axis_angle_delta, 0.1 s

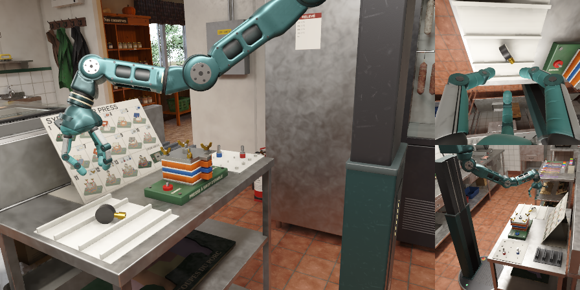R 490 391 162, -17 -9 -98, -45 -88 16, 52, tips 0 -34 153, 29 17 153, -30 17 152. Base. Camera -231 902 435, 53 -80 -27, -84 -54 -4

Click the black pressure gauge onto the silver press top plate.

position: 0.1 0.8 -0.1; rotation: 0.63 -0.13 0.77 1.0; gripper: 5.1; thumb: 0.0 0.0 0.0; index: 0.0 0.0 0.0; middle: 0.0 0.0 0.0
base: 0.0 0.0 0.0
